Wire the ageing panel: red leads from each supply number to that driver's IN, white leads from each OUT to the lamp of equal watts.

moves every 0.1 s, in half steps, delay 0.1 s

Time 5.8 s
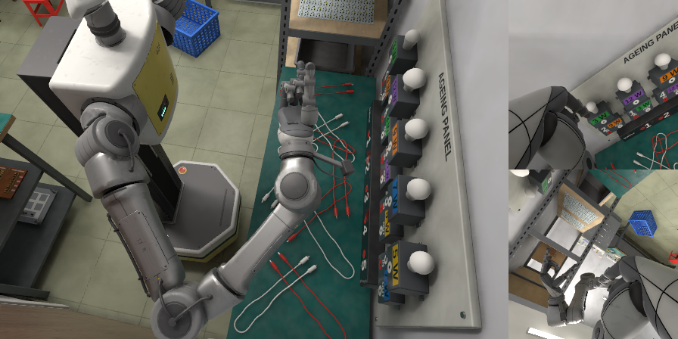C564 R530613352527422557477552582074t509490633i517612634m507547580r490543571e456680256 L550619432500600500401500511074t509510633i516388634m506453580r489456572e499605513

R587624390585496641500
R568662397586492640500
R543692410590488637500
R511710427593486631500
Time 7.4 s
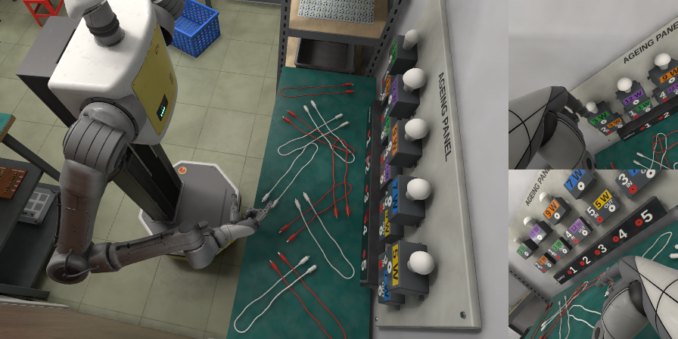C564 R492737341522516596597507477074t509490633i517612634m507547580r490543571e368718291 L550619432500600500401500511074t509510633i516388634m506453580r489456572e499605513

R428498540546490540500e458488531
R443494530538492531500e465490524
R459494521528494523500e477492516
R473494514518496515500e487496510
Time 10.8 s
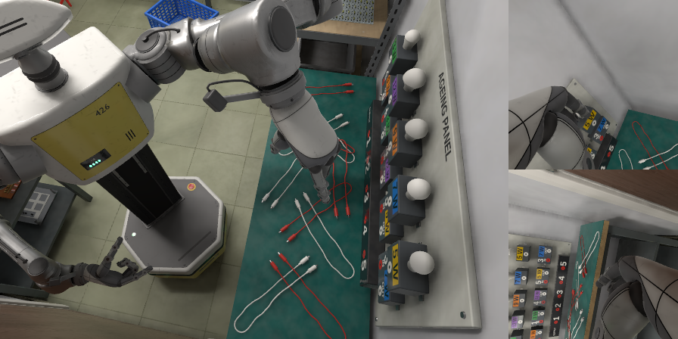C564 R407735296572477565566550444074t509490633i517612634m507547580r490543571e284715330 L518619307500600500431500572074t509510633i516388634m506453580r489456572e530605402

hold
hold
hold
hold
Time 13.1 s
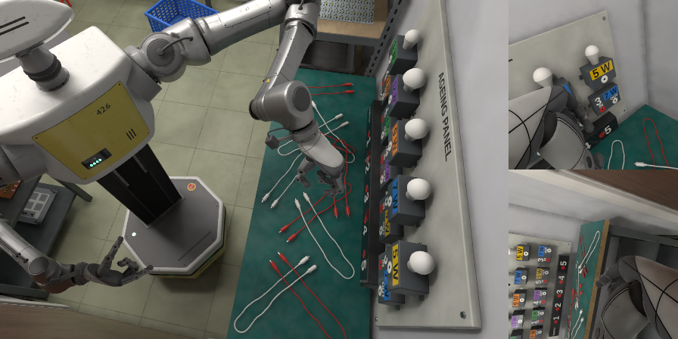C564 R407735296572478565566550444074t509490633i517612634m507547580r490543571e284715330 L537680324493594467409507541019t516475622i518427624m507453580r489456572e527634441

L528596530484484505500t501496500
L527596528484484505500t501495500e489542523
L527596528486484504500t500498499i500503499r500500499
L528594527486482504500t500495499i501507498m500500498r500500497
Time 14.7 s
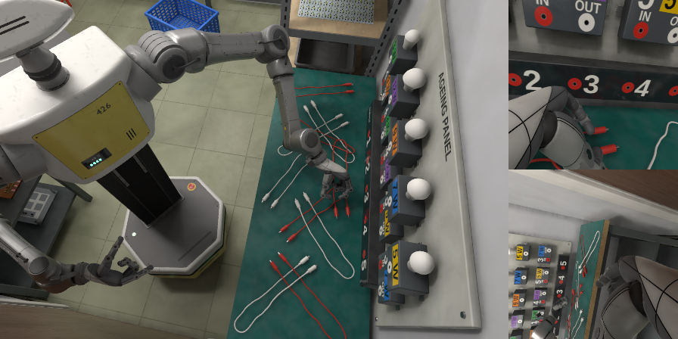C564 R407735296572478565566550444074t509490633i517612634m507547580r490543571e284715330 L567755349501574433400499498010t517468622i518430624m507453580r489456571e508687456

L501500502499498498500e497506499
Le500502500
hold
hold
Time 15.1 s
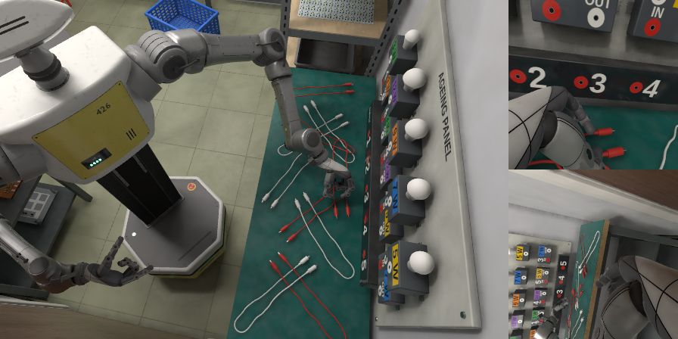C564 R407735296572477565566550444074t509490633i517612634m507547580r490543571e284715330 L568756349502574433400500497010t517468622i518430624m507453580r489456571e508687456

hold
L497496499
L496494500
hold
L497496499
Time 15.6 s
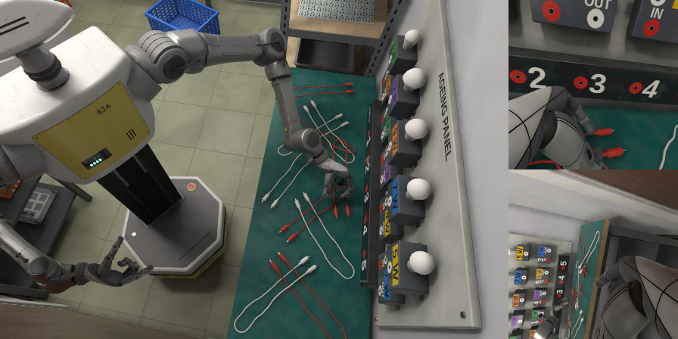C564 R407735296572477565566550444074t509490633i517612634m507547580r490543571e284715330 L568756349502574433400500497010t517468622i518430624m507453580r489456571e508687456

hold
hold
hold
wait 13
L497502492500496500500
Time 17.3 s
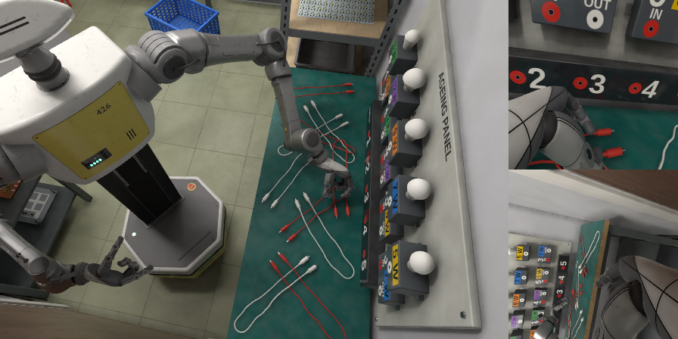C564 R407735296572477565566550444074t509490633i517612634m507547580r490543571e284715330 L568755349502574433400500497010t517468622i518430624m507453580r489456571e508687456

L497508483500490500500
L494516468500484500500
L495522458500478500500
L495524461502478499500
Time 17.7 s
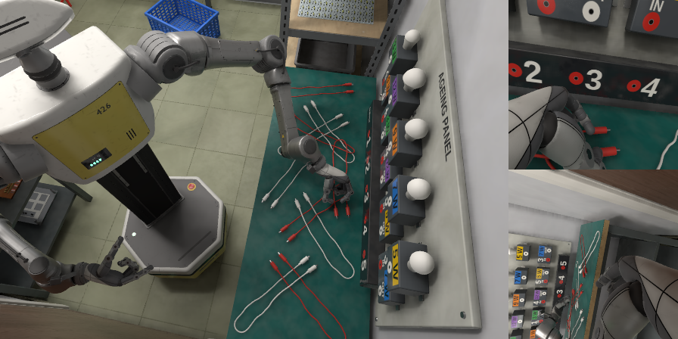C564 R407735296572478565566550444074t509490633i517612634m507547580r490543571e284715330 L568758344508574433401500488010t517468622i518430624m507453580r489456571e508692452

L495522470502484499500
L495522484500492500500
L498522497
L498518501
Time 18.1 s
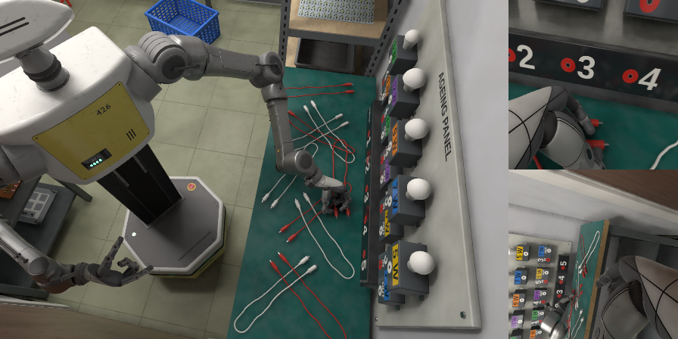C564 R407735296572477565566550444074t509490633i517612634m507547580r490543571e284715330 L567764339515574435402500478010t517468622i518430624m507453580r489456571e506701445

L498510501e500502496
hold
hold
hold
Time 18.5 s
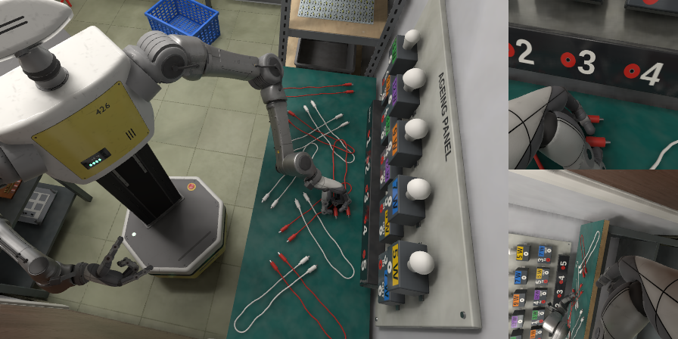C564 R407735296572477565566550444074t509490633i517612634m507547580r490543571e284715330 L568766339515574435402500478010t517468622i518430624m507453580r489456571e506702443

Lt500499500i500502500
Lt501495500i501505500
hold
Lt501495500i501505500
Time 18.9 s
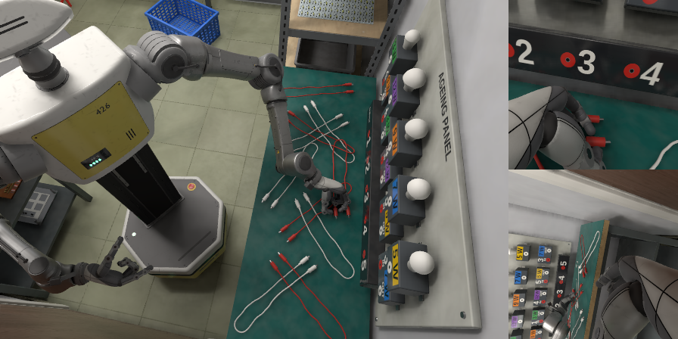C564 R407735296572477565566550444074t509490633i517612634m507547580r490543571e284715330 L568766339515575435402500478007t517466622i519433624m507453580r489456571e506702443

Lt501495500i500505500
Lt501495500i500505500
Lt500499500i500501500
Lt502485494i503515492m500500498r500500498
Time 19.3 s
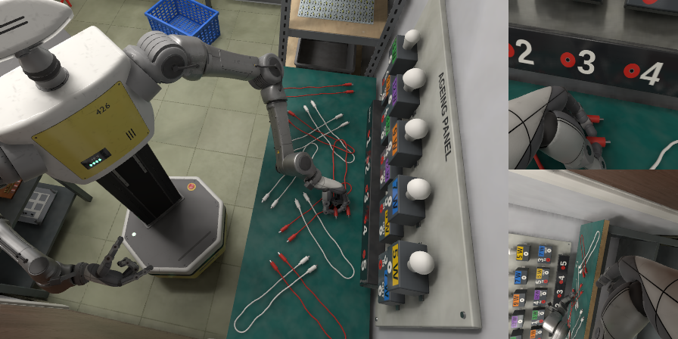C564 R407735296572477565566550444074t509490633i517612634m507547580r490543571e284715330 L568766339515575435402500478001t518462623i519436625m507453580r489456571e506702443

Lt504472486i506527482m500500496r500500497
Lt505463479i507534473
Lt505464479i507532475m500500497r501500497
Lt505464479m500500497r501500497
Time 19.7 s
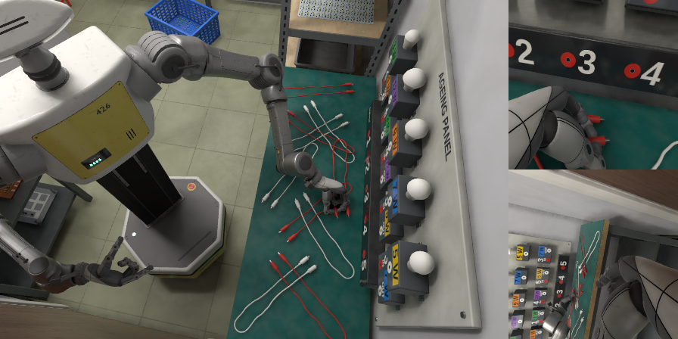C564 R407735296572477565566550444074t509490633i517612634m507547580r490543571e284715330 L568766339515575435402500478000t518460622i519439623m507453576r489456569e506702443

Lt505465479m500500497
Lt505465479m500500497r500500497
Lt505465479m500500497r500500497
Lt505465479m500500497
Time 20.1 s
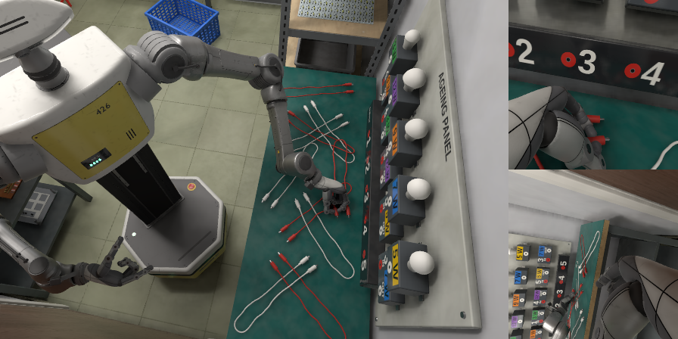C564 R407735296572477565566550444074t509490633i517612634m507547580r490543571e284715330 L568766339515574435402500478000t518460622i519439623m507453572r489456565e506702444

Lt505465479m500500497r500499497
Lt505465479m500500497r500499497
Lt505465479m500499498
Lt504468482i507530479m500499498r500499498
L497494499t503473486i505526484r500499498
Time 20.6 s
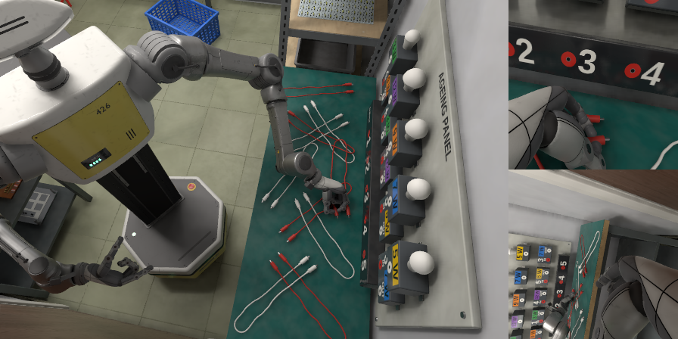C564 R407735296572477565566550444074t509490633i517612634m507547580r490543571e284715330 L568766339515574435402500478000t518460622i519439623m507452569r489455562e506702444

L494482501500498500500t502478489i504521488m500499499
L488464507498496501500t502480491i504519490
L480448517498494504500t502482492i503517491
L467434530494490506500t502483493i503516492e502460541
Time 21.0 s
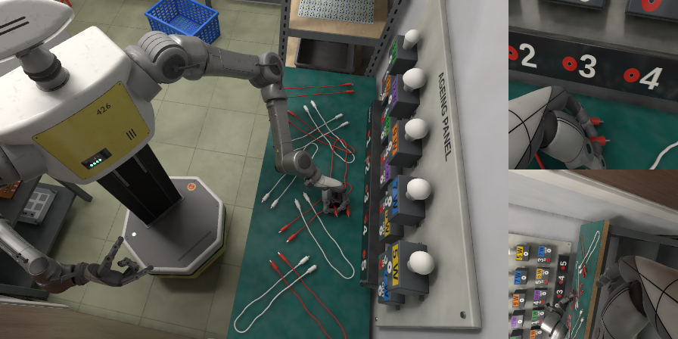C564 R407735296572477565566550444074t509490633i517612634m507547580r490543571e284715330 L566761340516574434403499476000t518460623i519439623m507451567r489454560e506699447

L456428539493486507500t502484493i503515492e493464549
L455430542490482511500t502485494i503514493e476484548
L465436538488478512500t502485494e469498541
L479448534487474513500t501486494e468508529
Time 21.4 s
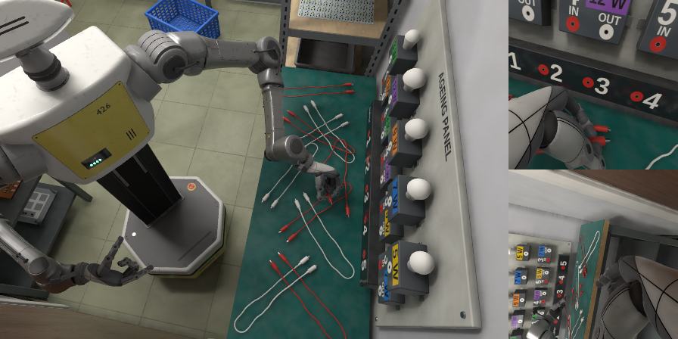C564 R407735296572477565566550444074t509490633i517612634m507547580r490543571e284715330 L558746348519571432407490465000t518461623i520439623m507451567r489454560e502694457

L489456532486472516500t501486494i501513493e465524519
L494458532486472516500e457540510
L495460529486470516500t501486494e452552499
L495460529484470517500t502486494e458548493
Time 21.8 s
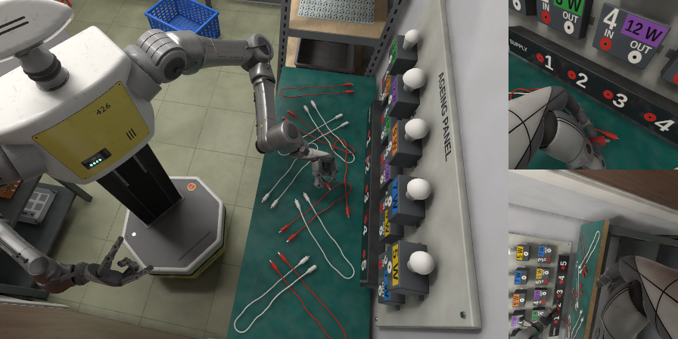C564 R407735296572477565566550444074t509490633i517612634m507547580r490543571e284715330 L556736355525566429418476448000t518461623i519439623m507451567r489454560e493701460

L496462528483470515500t502486494e461548486
L497462530485468514500t502486494e467546481
L497460530486468516500e469550470
L496460528484470517500e473548465
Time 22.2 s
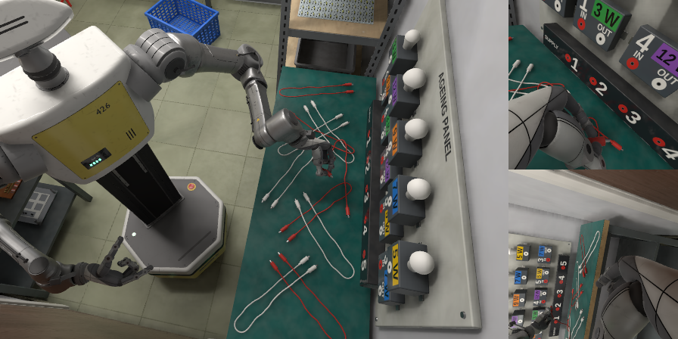C564 R407735296572477565566550444074t509490633i517612634m507547580r490543571e284715330 L556728362534561429435460435000t518461623i519439623m507451567r489454560e486711456

L496460528484470517500e477550455
L496460528486470516500e485542453
L500462526486470516500
L511468521486472516500
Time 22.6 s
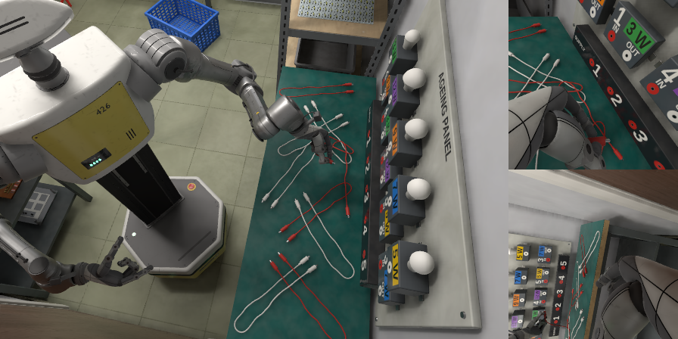C564 R407735296572477565566550444074t509490633i517612634m507547580r490543571e284715330 L556720367541558430453447429000t518461623i519439623m507451567r489454560e482718450

L529476513488474515500
L551488499490478511500
L569496490492482510500
L579500487494484509500e548488456
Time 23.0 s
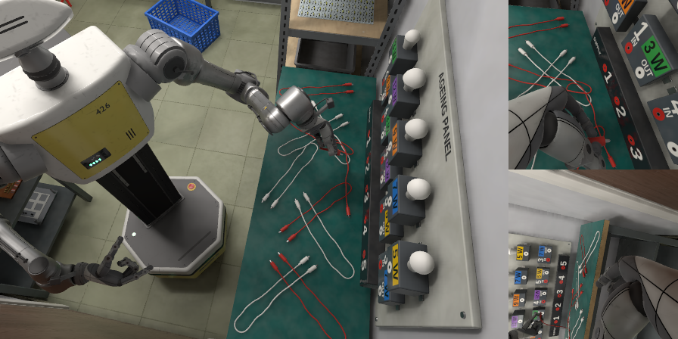C564 R407735296572477565566550444074t509490633i517612634m507547580r490543571e284715330 L562715370548556432473436428000t518461623i519439623m507451567r489454560e487720441

L579502484493484507500e549484458
L578502485494486506500
L565502488494488506500
L547498492495490503500
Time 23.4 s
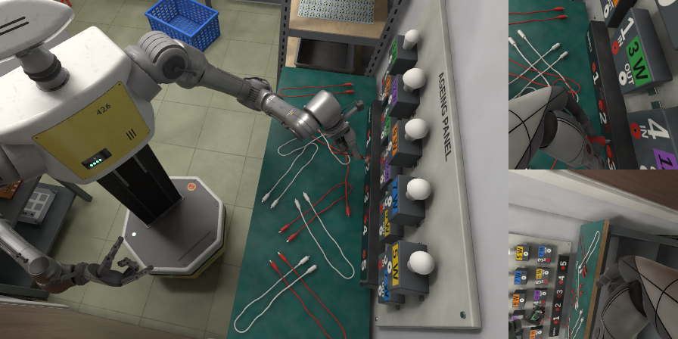C564 R407735296572477565566550444074t509490633i517612634m507547580r490543571e284715330 L582716366552556435487431429000t518461623i519439623m507451567r489454560e499716429

L526498496t501486494i502513494
L508498497t501486494
L500498500500498500500t501486494
Lt501486494
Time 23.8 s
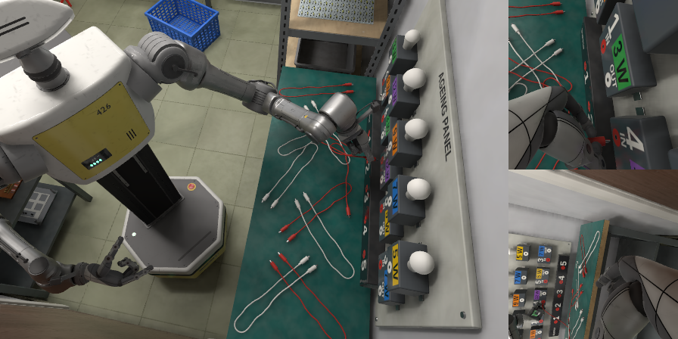C564 R407735296572477565566550444074t509490633i517612634m507547580r490543571e284715330 L587716365553556436490429430000t518461623i519439624m507451567r489454560e501716427

Lt501486494
Lt502486494
Lt502486494
Lt502486494
Lt502486494
Lt502486494
Lt502486494
Lt502486494
Lt502486494
Lt502486494
Lt502486494
Lt502486494
L500498500500498500500t502486494
L502500499500494500500t502486494
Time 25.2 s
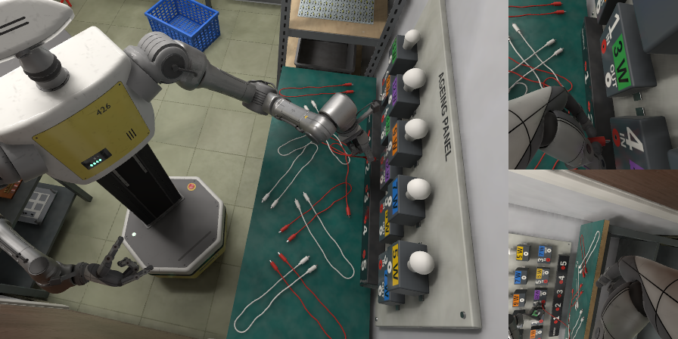C564 R407735296572477565566550444074t509490633i517612634m507547580r490543571e284715330 L588716365554556437491429430000t518461623i519439624m507451567r489454560e501716426

L503500498500490500500t502486494
L504500500500490500500t502486494
L506500499t502486494
L507498500500498500500t502486494
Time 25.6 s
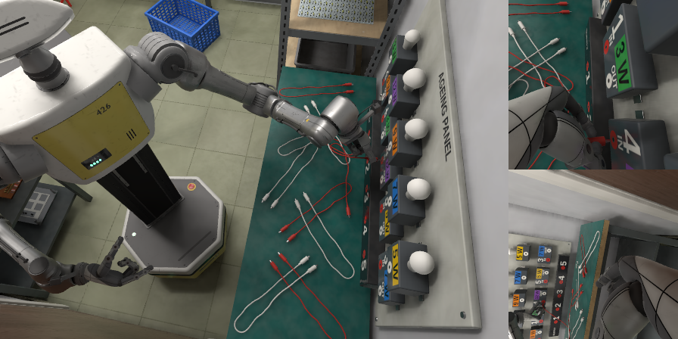C564 R407735296572477565566550444074t509490633i517612634m507547580r490543571e284715330 L589717365557556440495429429000t518461623i519439624m507451567r489454560e502716424

L507496500t502486494
L506496499t502486494
Lt502486494
Lt502486494
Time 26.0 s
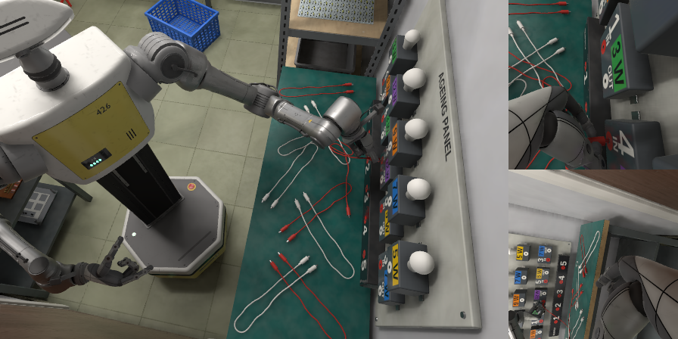C564 R407735296572477565566550444074t509490633i517612634m507547580r490543571e284715330 L591717365557556440495429429000t518461623i519438624m507451567r489454560e503715423

L500498500t502486494
Lt502486494
Lt502486494
Lt502486494
Lt502486494
Lt502486494
Lt502486494
Lt502486494
Lt502481492i504518490m500501501r500500501
Lt504470484i507528481m500501502
Lt505464478i508533474m500500501
L502498499t505463478
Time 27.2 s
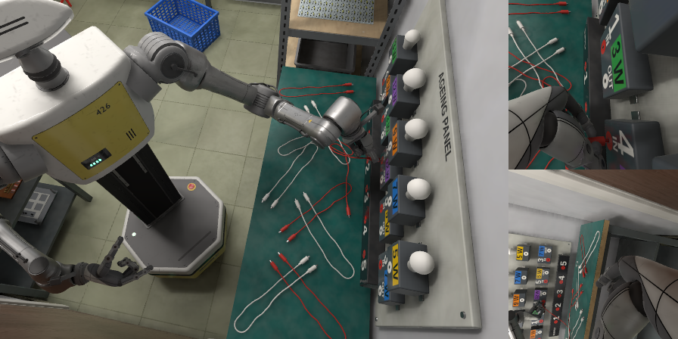C564 R407735296572477565566550444074t509490633i517612634m507547580r490543571e284715330 L591717365558556440495429429000t518460623i519439623m507452568r489454561e503715423

L504498500t505463478
L507498500t505464478m500500499
L512498500t505464478r500500499
L518500498t505464478e510490501
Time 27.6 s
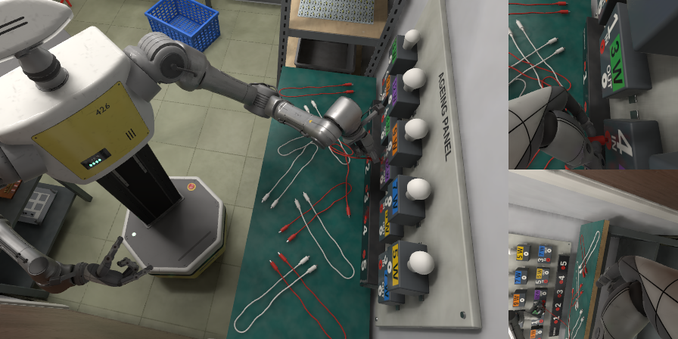C564 R407735296572477565566550444074t509490633i517612634m507547580r490543571e284715330 L591716365557556440495429429000t518460623i519439623m507451568r489454561e503715423

L518500498t505464478
L519500500t505464478
L518502498t505465478
L513500499t505464479
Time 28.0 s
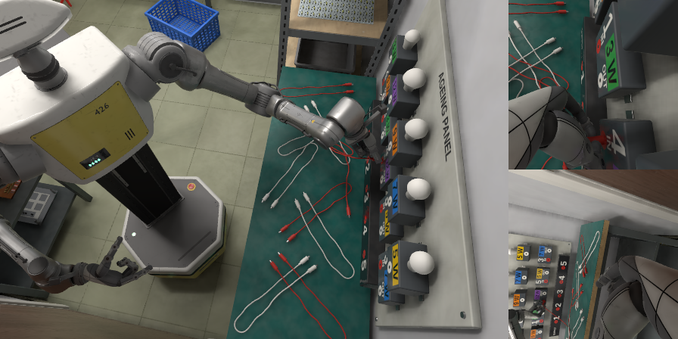C564 R407735296572477565566550444074t509490633i517612634m507547580r490543571e284715330 L593716364557556440495429429000t518459622i519438623m507452568r489454560e504714423

Lt505465479
Lt505465479
L514500500t505465479
Lt505465479
Lt505465479
Lt505465479
Lt505465479
Lt505465479
Lt505465479
Lt505465479
Lt505465479
Lt505465479
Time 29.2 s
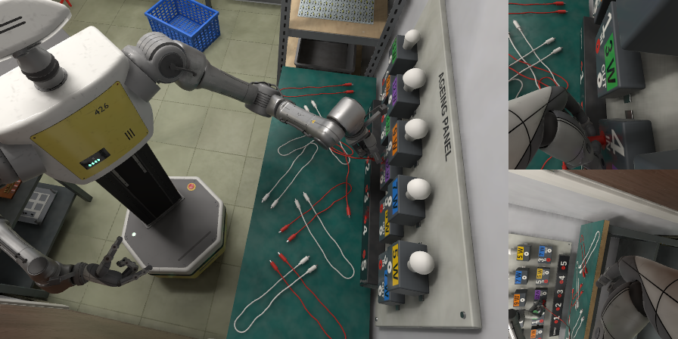C564 R406735296572477565566550444074t509490633i517612634m507547580r490543571e284715330 L593716364557556440495429429000t518459622i519438623m507452568r489454560e504714423

Lt505465479
Lt505465479
Lt505465479
Lt505465479
Lt505465479
Lt505465479
Lt505465479
Lt505465479
Lt505465479
Lt505465479
Lt505465479
Lt505465479
Lt505465479
Lt505465479
Lt505465479
Lt505465479
Lt505465479
Lt505465479
Lt505465479
Lt505465479
Lt505465479
Lt505465479
Lt505465479
Lt505465479
Lt505465479
Lt505465479
Lt505465479
Lt505465479
Lt505465479
Lt505465479
Lt505465479
Lt505465479
Lt505465479
Lt505465479
Lt505465479
Lt505465479
Lt505465479
Lt505465479
Lt505465479
Lt505465479
Lt505465479
Lt505465479
Lt505465479
Lt505465479
Lt505465479
Lt505465479
Lt505465479
Lt505465479
Lt505465479
Lt505465479
Lt505465479
Lt505465479
Lt505465479
Lt505465479
Lt505465479
Lt505465479
Lt505465479
Lt505465479
Lt505465479
Lt505465479
Lt505465479
Lt505465479i508533476
L512500500t503474486i506526484m500501503r500501503
Lt500493496i502508496m500501506r500501506
L507498500t499507500i499494501m500503509r500504508
L503498501t499509500i499491501m500500506r500503508
L494496501t498510501i498490501m500500503r500501506
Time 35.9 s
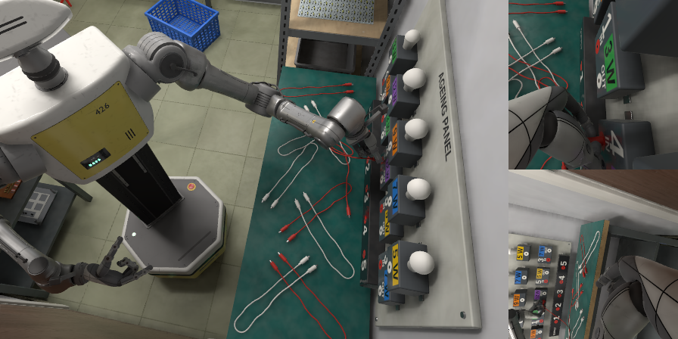C564 R407735296572477565566550444074t509490633i517612634m507547580r490543571e284715330 L594716364558556440495429429000t518462621i519436623m507454575r489457567e505714423

L482492504500502500500t499506501i499495501m500500502
L468484513502502499500t500501500i500499500m500500504
L457482517503504498500i500501500
L442480510506512494500
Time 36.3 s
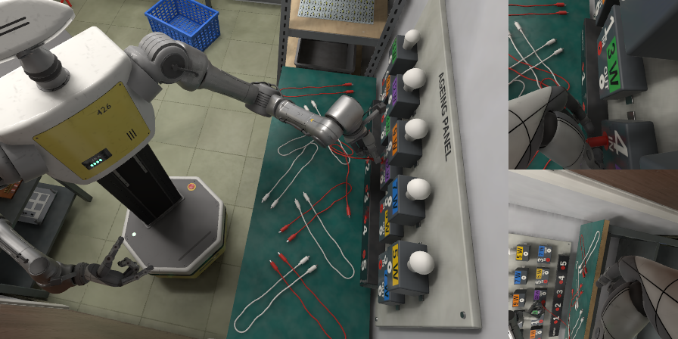C564 R407735296572477565566550444074t509490633i517612634m507547580r490543571e284715330 L591715365557556440495430429012t516470622i518429624m507454578r489457571e503714424

L430482501508520490500i500501500e476506541
L422482492513526487500e475504546
L416484486515530486500e474502542
L416484482515532486500e476500538
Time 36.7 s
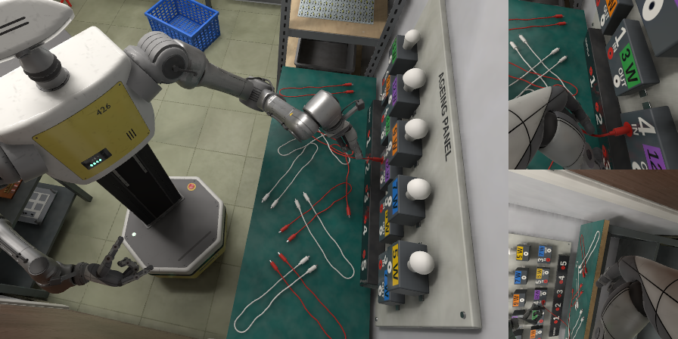C564 R407735296572477565566550444074t509490633i517612634m507547580r490543571e284715330 L574711365552557436477437426011t517469622i518430624m507453580r489457571e496716435

L415484480516532483500e479498539
L415484480516532483500e483496537
L418488482515532486500e484492536
L432504485515532486500e481490542
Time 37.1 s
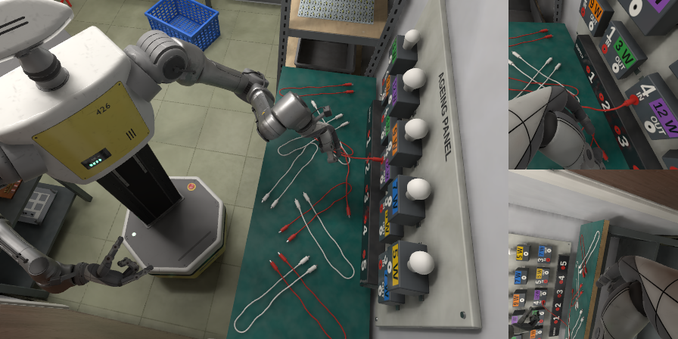C564 R407735296572477565566550444074t509490633i517612634m507547580r490543571e284715330 L557708362545558432456448426011t517469622i518430624m507453580r489457571e493716441

L452526487514532484500e476490548
L479552492514532484500e468490555
L498572497515532486500e462488556
L506584499515532486500e463486551
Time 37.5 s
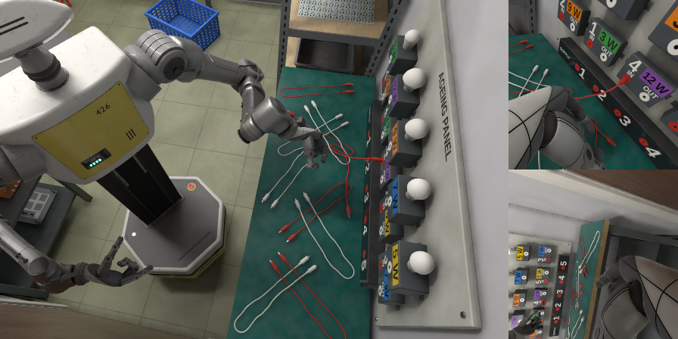C564 R407735296572477565566550444074t509490633i517612634m507547580r490543571e284715330 L547714359536562430435463434011t517469622i518430624m507453580r489457571e488714450

L505586497514530484500e468488543
L505586492514530484500e474494530
L504584488516530483500e483496518
L517578485514530484500e497496507
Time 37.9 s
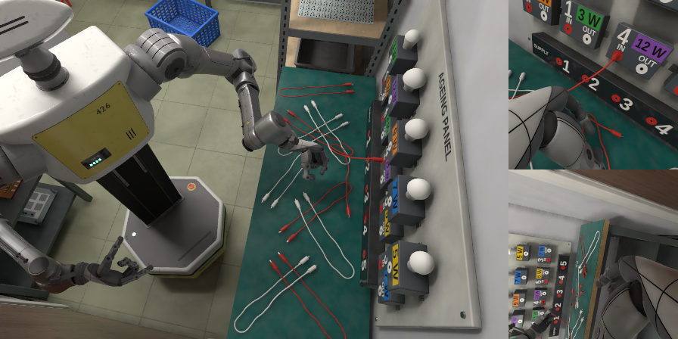C564 R407735296572477565566550444074t509490633i517612634m507547580r490543571e284715330 L548735357525567430416480450011t517469622i518430624m507453580r489457571e481712460

L536568482512528485500e514494496
L562552483512522488500e534490483
L584540481510520489500e548486475
L594534482508518490500e554484469
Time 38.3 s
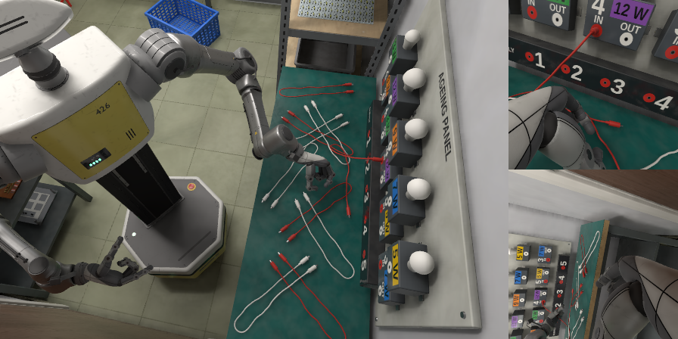C564 R407735296572477565566550444074t509490633i517612634m507547580r490543571e284715330 L558749353519572433406493466011t517469622i518430624m507453580r489457571e487710456

L591528484507516493500
L568518488506512494500
L543510494504506495500
L521502499
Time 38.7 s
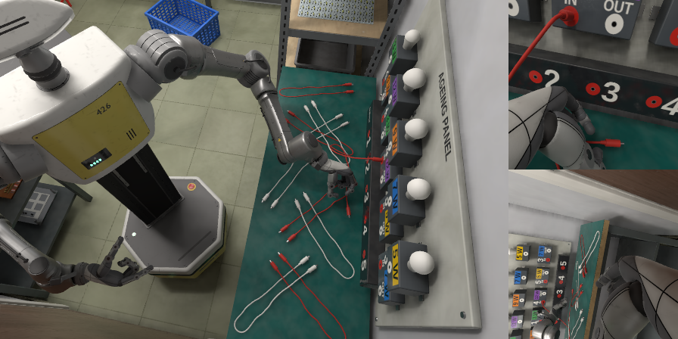C564 R407735296572478565566550444074t509490633i517612634m507547580r490543571e284715330 L574756350515574435403499477011t517469622i518430624m507453580r489457571e496707451

hold
L500496500499500498500
hold
hold
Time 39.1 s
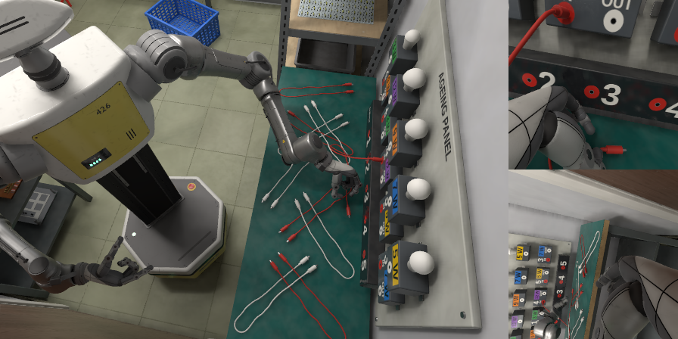C564 R407735296572477565566550444074t509490633i517612634m507547580r490543571e284715330 L576756350515574435403500477011t517469622i518430624m507453580r489457571e496708450

hold
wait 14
L500502493
L504508483
L510514470500502500500
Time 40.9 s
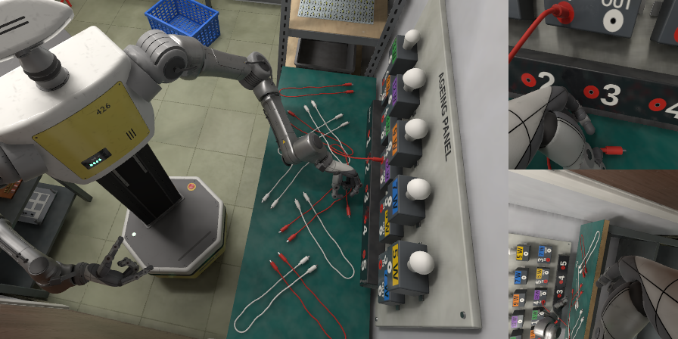C564 R407735296572477565566550444074t509490633i517612634m507547580r490543571e284715330 L576756349515574435403500477011t517469622i518430624m507453580r489457571e496708449

L512520462
L510524463500502500500
L511524472e509510466
L510524482
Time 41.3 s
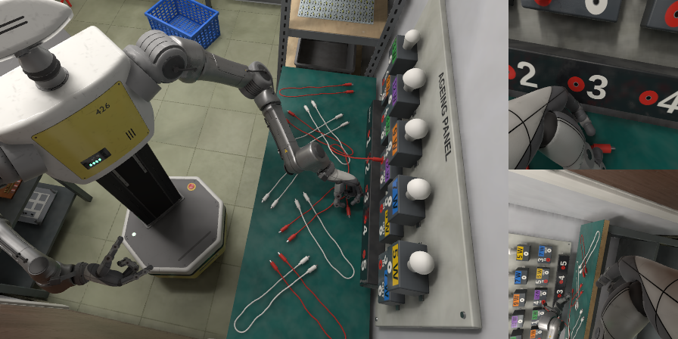C564 R407735296572477565566550444074t509490633i517612634m507547580r490543571e284715330 L578761342515574435403500478009t517469622i518432623m507453580r489457571e497712442

L505520492i500497500
L502516499
L498510504
Li500501500
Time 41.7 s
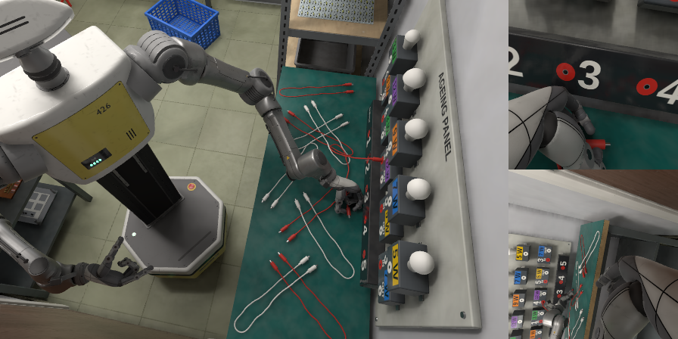C564 R407735296572477565566550444074t509490633i517612634m507547580r490543571e284714330 L580766339514574434402500479011t517469622i518429624m507453580r489457571e497714438

hold
L498502501t500499500
Lt500496500i500504500
Li500505500
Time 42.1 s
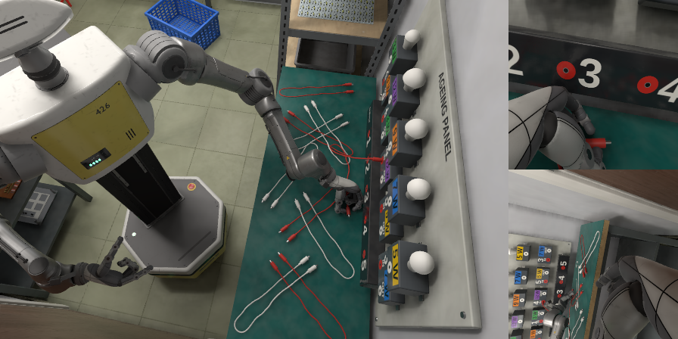C564 R407735296572477565566550444074t509490633i517612634m507547580r490543571e284714330 L580766340514574435402500479010t517468622i518430624m507453580r489457571e497714437

hold
Lt501496500i501505500
Li501505500
Lt501496500i501505500
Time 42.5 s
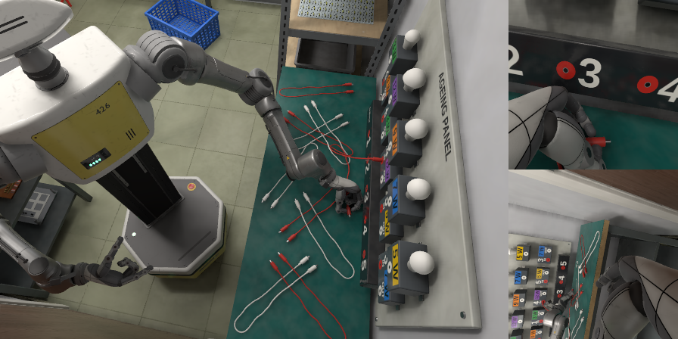C564 R407735296572477565566550444074t509490633i517612634m507547580r490543571e284715330 L580766340514574435402500479004t517464622i519435624m507453580r489457571e497714437

Lt500500501i500501499
Lt501486495i502514492m500500498r500500498
Lt503473488i505526483m500500496r500500497
Lt505464480i508532475r500500497
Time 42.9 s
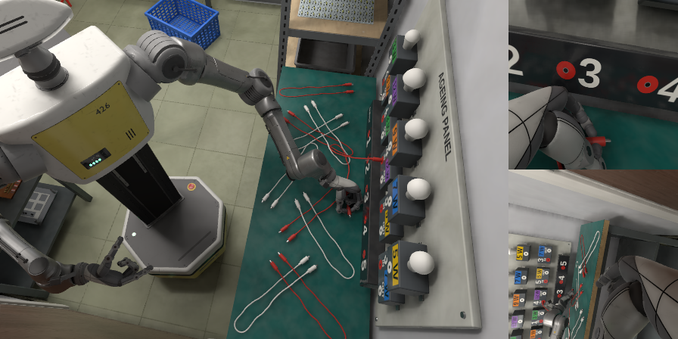C564 R407735296572477565566550444074t509490633i517612634m507547580r490543571e284714330 L580766340514574435402500479000t518462622i519439623m507453579r489456570e497714437

Lt505465480m500500497r500500497
Lt504465480m500500497r500500497
Lt504465480i507531477m500500497r500500497
Lt504466480m500500497r500500497
